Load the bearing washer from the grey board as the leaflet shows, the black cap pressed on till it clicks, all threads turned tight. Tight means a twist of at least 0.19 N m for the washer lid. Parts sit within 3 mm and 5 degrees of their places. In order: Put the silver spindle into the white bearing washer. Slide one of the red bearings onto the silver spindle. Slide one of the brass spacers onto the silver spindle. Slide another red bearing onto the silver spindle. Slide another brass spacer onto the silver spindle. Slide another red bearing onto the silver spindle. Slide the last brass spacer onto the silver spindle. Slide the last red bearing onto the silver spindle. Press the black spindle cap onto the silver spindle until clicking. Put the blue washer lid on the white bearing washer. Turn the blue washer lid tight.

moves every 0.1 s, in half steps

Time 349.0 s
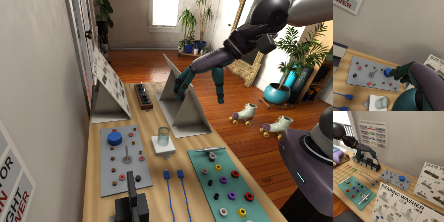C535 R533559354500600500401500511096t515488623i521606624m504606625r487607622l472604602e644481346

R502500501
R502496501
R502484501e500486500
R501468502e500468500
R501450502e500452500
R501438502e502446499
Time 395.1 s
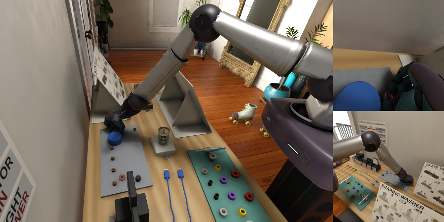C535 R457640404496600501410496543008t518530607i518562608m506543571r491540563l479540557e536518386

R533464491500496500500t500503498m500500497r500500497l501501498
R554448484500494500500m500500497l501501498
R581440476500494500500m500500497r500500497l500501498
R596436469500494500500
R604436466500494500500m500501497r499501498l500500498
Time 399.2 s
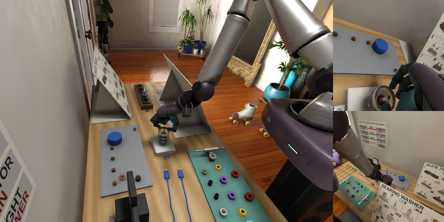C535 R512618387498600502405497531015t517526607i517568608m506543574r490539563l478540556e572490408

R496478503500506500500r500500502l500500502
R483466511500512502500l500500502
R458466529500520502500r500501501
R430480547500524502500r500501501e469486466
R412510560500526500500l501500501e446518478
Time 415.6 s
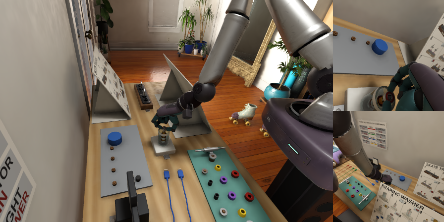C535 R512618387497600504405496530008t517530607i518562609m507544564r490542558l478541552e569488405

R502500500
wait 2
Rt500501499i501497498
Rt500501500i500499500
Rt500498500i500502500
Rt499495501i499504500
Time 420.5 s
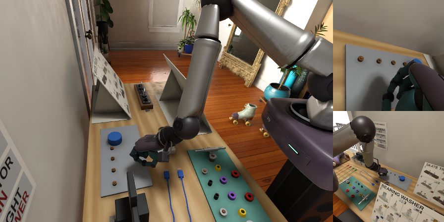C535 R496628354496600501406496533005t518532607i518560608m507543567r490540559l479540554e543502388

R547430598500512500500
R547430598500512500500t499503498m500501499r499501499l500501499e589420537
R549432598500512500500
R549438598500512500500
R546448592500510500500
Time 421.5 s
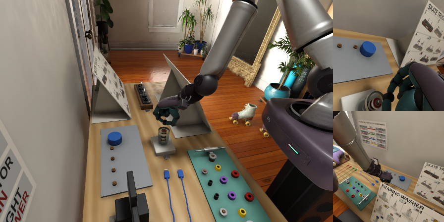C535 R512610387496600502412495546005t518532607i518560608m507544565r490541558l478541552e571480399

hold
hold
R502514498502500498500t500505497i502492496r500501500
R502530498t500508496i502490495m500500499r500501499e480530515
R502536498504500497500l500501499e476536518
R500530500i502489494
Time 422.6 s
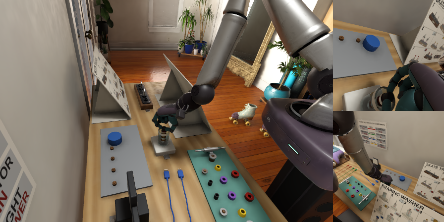C535 R512618387497600503412496547006t518532607i519560608m507545563r490543556l478542551e566488402

R504516499t500510495i501488494
R502516500t501512494i502486492
R502512500t501514493i503484491
R502504500t501516492i503482490
R502498500t501518491i503481489
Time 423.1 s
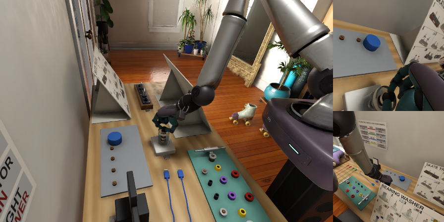C535 R512619387497600504412496546006t517532606i518560608m507545563r490543556l478542551e565489403

Rt502518490i504480488
R502498500
Rt502519489
hold
Rt501515492i503484490m500500499l500500499
Rt501510494i502488493m500500498r500501499
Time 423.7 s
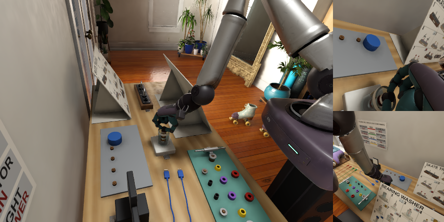C535 R512618387497600503412496547006t517532607i518560608m507545563r490543556l478542551e565488402

R502498500t500505498i501494497m500500499
Rt501500500i501500500m500500501r500500501l500500501
R502496500t500498500i500502500r500499501
R502494500t500495500i500504500
R500484500t498489499i498512499m500499503r500499502l501499502
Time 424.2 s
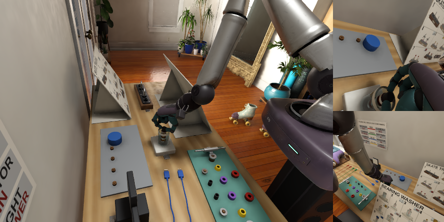C535 R512618387497600503412496547010t518528607i519563609m507545563r490543556l478542551e566488402

R496470501t497482505i497523504m500498506r500497503l501499503
R478462499500500498500t498482513i497526516m500498508r500498506l501498505
R446464502498500498500t500483516i498517515m500499507r500500504l500499504
R413482501t500490511m500500505r500500503l500500503e466490461
R391506502498500498500t499495505i500500502r500500502l500500502e447518468
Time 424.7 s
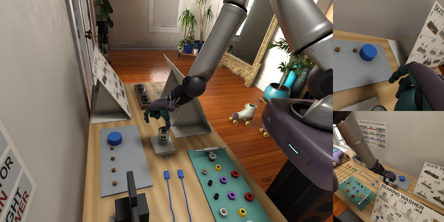C535 R502612388498600502412497547047t516504623i515589624m507543573r490541562l478540557e565482396

R385528501r500500502
R383538503r500500502l500500501
R385542503498500500500m500500501r500500502l501500501
R385542503r500500502
R389544503498500500500e427564456
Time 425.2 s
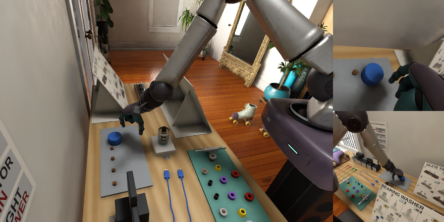C535 R477621388500600501412499547047t515504624i515590625m507543574r490540565l479540559e549492388

R393544504l500499501e432564452
R411542503500500500500e441562456
R436538502500500500500e456552466
R462528500e473540482
R482516501
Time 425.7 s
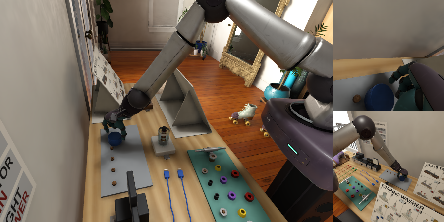C535 R461629389500600500411500546047t515504624i515590625m507543574r490541566l479539559e538504380

hold
hold
hold
R502514500500502500500t501501499i500497496
R502530500t500504493i500495493
R504532499i500495492
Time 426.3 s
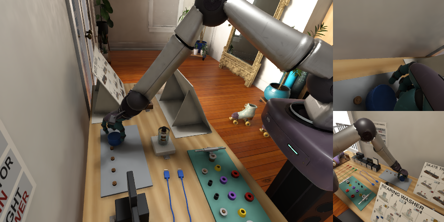C535 R461632389500600500412500547044t515506622i515586621m507543574r490541566l479539559e536507380

R504524499t500503493i500496492
Rt500505491i500496492
R502504500t500506491i500496492
Rt501506492i501496494
Rt500502500i500498501
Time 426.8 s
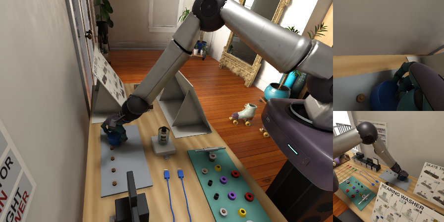C535 R461635389500600500412500547034t515513610i515581610m507543574r490541566l479539559e536510381

Rt500505502i501493502m500500498r500500498l500501498
Rt499510502i501488500m500500497r500500497l501500497
Rt501513499i502486497m500500497l501501497
R504496499t501514498m500500497r500500497l501501497
R506488499498498500500m500500497r500500497
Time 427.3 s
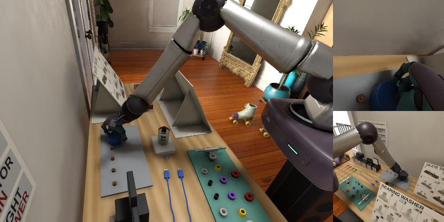C535 R461635389500600500412500547032t515514612i515579611m507543571r490540563l479540556e536510381

R514478500498496500500m500500497l500500498
R536460499500494500500m500500497r500500497l500500498
R564446496500492500500
R589434497500492500500m500500497r500501497l500501498e564428551
R607432496500490500500e577424557
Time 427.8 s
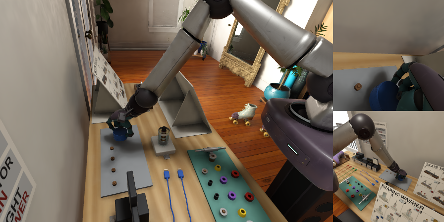C535 R469627388500600500410500543032t515514612i516579611m507543567r490541559l479540553e543500386

R615434495500490500500m500500497l500501498
R616434495500490500500m500501498r499501498
R616434495498490500500
R616436495500490498500
R616442495500490498500m500501499r500501499e594436522
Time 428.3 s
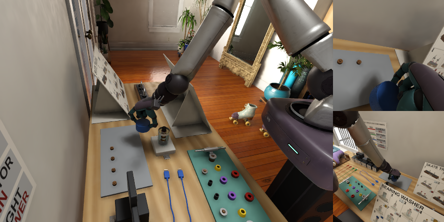C535 R493612387499600500407499537033t515514612i516579611m507544564r490542556l478541551e562484395

R610452493500492498500e592448520
R594470496498492500500e577468525
R572486495498494500500e556482520
R544496497e530494514
Re515498508
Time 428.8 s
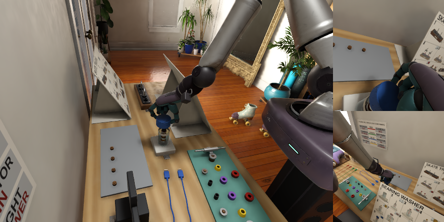C535 R512606386499600500405500532033t515514612i516579611m507545563r490543556l478541551e576477399

hold
hold
hold
R502516498
R504532499502498498500
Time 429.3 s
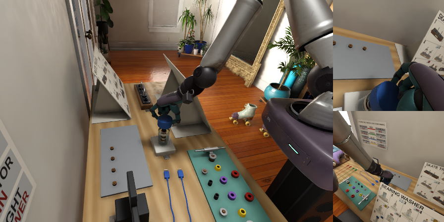C535 R512607386500600500405500532033t515514612i516579611m507545563r490543556l478541551e577478400

R504540499
R502534500
R502526500
R502520500
R502512500
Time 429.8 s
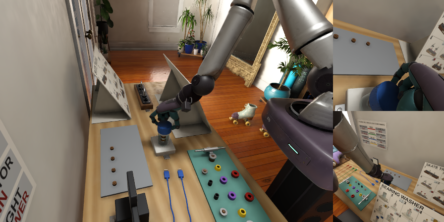C535 R512614387501600500405501531033t515514612i516579611m507545563r490543556l478541551e573484404

hold
hold
hold
hold
R504500497500520502500t502512498
R504502497500542502500i501489497e469504482
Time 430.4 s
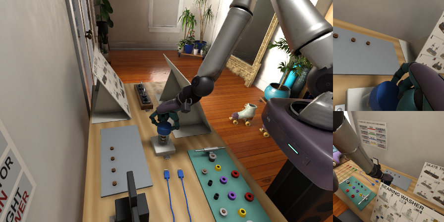C535 R512615387501600500406500533033t515514612i516579611m507545563r490543556l478541551e572485405

R502502498500574500500t502511498e446506466
R502502498500598500500i501490497
R502500498502618500500t501510498e423516447
R502500498502630500500
R502500498502636498500e430538462
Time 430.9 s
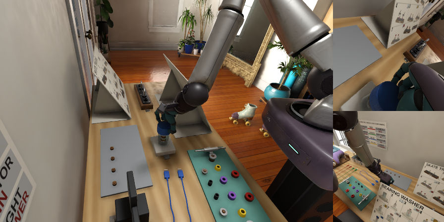C535 R512615387499600500449500586034t515513611i515579610m507545563r490543556l478541551e560487396

R502500498502638498500t502511499i501491498
R501500496502638498500
R501500496502638500500
R501500496500640500500e466558505
R501500496500640500500
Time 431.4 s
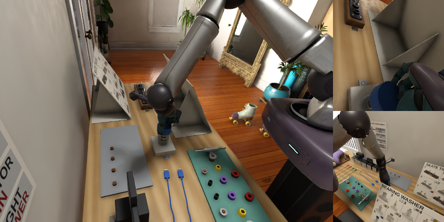C535 R512615386500600501545500589033t515514611i515579611m507545563r490543556l478541551e549497393

R500500498500640498500
R500500498500638498500
R500502498500638500500
R500500500500638500500
R500500500500638500500
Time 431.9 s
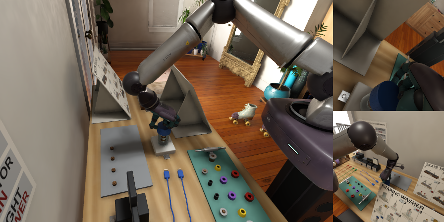C535 R512615386500600501598500519033t516514611i515579611m507545563r490543556l478541551e548507399

R500500500500636500500e551542573
R500500500500618500500e565550583
R500500502498594500500e569550579
R500500500498558500500
hold
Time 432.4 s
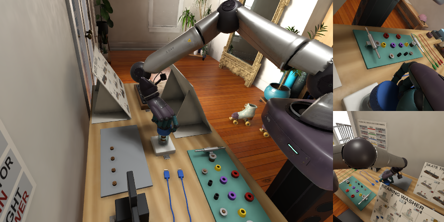C535 R512615386501600500576500435033t516514611i515579611m507545563r490543556l478541551e560515413

hold
hold
hold
R502498500t500505500i500495499
R504496499500496500500t499500500i500499500
R504494499500486500500t500498503i500502504
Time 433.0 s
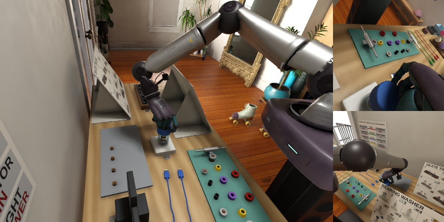C535 R512615386501600500575500434035t516513612i515580611m507545563r490543556l478541551e561515414

R504496499500472500500t500496507i500503507
R502498500500442500500t500495510i500506511m500499503r500499502l500499502
R502498500500412500500t499495507i500505508m500499507r500498506l501497503
R502498498500386500500i500503504m500498507r500499505l500498505
R502498498500374500500t499499500i500501500m500499507r500499503l500499503
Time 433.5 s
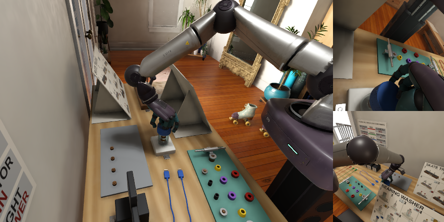C535 R512615387500600500598500482044t515507621i515587622m507543570r490541561l478539555e555515409

R504498497500370500500t500499499m500500505r500500502l500500502
R502498500502368500500r500500502l501500502e477472465
R502498500502368500500r500500502
R502498500502368500500r500500502
R502498500500368500500t499500500r500500502l500500502
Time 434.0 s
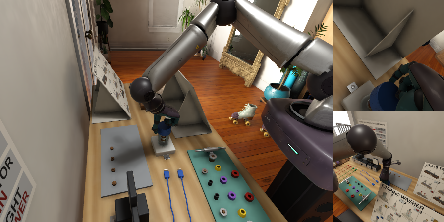C535 R512615387500600500571500571045t515506620i515588622m507544574r490541563l479539557e551508402

R502498500500368500500r500500502
R502498500500370500500t500500501r500500502l500500502e528452500
R502498500500370500500
R502498500500370500500
R502498500500370500500t499500500e558454522
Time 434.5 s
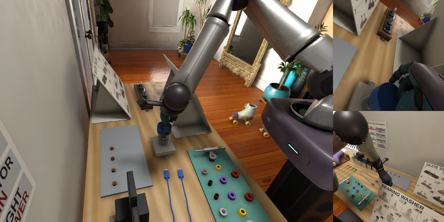C535 R512615387501600500482500598045t515506621i515588622m507544574r490541566l479539560e557497401

R502498498500368500500t499500499
R502500498498368500500t500500499e578468537
R504498497498368500500
R504498499498372502500
R504498499498390502500e581492542
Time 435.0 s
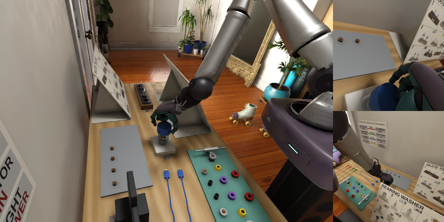C535 R512615386501600501409500541045t515506620i515588622m507544574r490541566l479539560e572489408

R504500501498412500500
R504500501498446500500
hold
hold
R500498500
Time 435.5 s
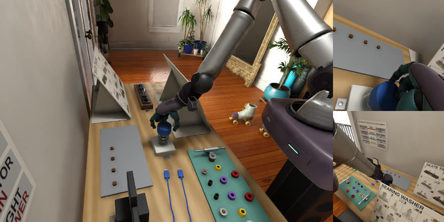C535 R512615387501600501401501511045t515506620i515588622m507544574r490541566l479539560e580489412

hold
hold
R502500500500502500500t500504495i500495493
R502502500500504500500t500506492
R502502500500512500500t500505492i500496493
R502502500500522500500t500504492i500496492
